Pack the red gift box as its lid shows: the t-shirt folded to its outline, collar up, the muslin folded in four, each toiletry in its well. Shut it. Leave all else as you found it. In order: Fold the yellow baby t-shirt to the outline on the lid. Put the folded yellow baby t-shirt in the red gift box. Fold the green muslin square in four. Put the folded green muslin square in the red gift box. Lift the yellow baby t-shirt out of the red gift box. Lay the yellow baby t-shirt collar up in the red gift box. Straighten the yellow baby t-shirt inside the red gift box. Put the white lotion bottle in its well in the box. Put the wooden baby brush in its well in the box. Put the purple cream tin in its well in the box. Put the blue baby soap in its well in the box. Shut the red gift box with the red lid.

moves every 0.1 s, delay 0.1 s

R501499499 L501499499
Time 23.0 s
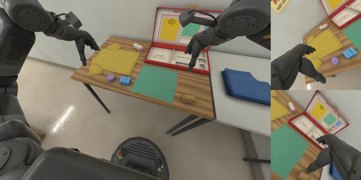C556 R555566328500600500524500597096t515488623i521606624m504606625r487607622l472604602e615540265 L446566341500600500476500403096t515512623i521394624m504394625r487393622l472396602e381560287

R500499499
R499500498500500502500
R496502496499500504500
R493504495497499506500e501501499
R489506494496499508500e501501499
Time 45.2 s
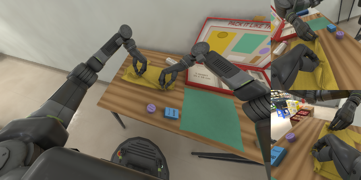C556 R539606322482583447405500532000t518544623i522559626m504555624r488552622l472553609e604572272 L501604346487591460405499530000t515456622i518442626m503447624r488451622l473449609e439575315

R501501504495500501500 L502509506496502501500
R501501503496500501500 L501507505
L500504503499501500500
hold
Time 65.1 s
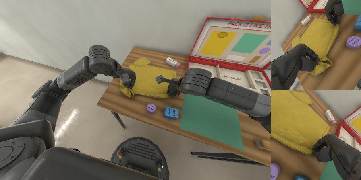C556 R544609311495599486524514596000t515544622i520557625m505553624r488550622l472552610e613574264 L489600319494599487430486430000t514450620i521446625m504447624r488450622l472449609e404585300

R502497504495500502500 L505492515497497502500
R502498504495500502500 L505493515497497502500
R502498504495500501500r500499500 L505494515496497502500
R502498504495500501500l500499500 L505496515496497502500
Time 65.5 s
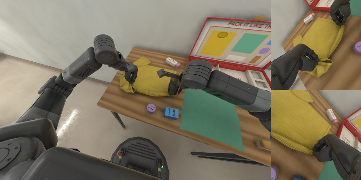C556 R545609313493598479523522595000t515545622i520557626m505553624r488550622l472552610e612573265 L491597325492598482433481428000t514450620i521446625m504447624r488450622l472449609e410582304

R502498504496500502500i499481492 L505497516497497502500
R501498503497500501500 L504498511498498502500
hold
hold
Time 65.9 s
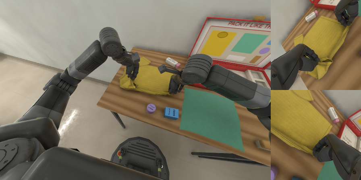C556 R545608314491596474523528593000t514545622i517557626m504553624r488549622l472551610e611573265 L492596330490597477436476427000t514450620i521446625m504447624r488450622l472449609e414581307

hold
hold
hold
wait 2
R501498501499500501500 L502497506499499500500
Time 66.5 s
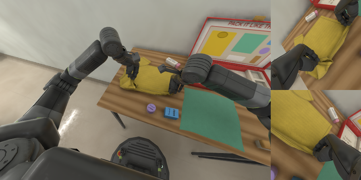C556 R545608314492596474523527593000t514545622i517557626m504553624r488549622l472551610e611572266 L492596330490597477436476427000t514450620i521446625m504447624r488450622l472449609e415581307

R502496502497500502500 L504496512497498501500
R503496504496500502500 L506497516497497502500
R502498504495500502500 L506500515497497502500
R502499504495500502500 L505502515497497502500
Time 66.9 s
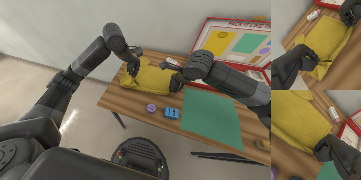C556 R546607315489595470522532592000t514545622i517557626m504553624r488549622l472551610e611572266 L494595335489596473439472426000t514450620i521446625m504447624r488450622l473449609e418579309

R501499504495500502500 L504503515496497502500
R501499504495500502500 L504503515497497502500
R501500503495500501500 L505505514497497502500
R502500504496500501500 L505506513497497502500
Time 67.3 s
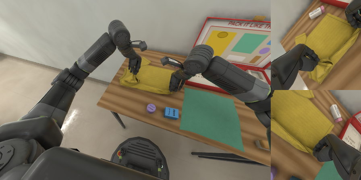C556 R546607317487592462521540589000t514545622i517557626m504553624r488549622l472551610e610572267 L496597342487594468443466425000t514450620i521446625m504447624r488450622l473449609e423578311

R502501504496500502500 L504507513497497502500
R502501503495500502500 L504507513497497502500
R501501502495500502500 L504508512497497502500
R501501503495500501500 L503509510496497502500
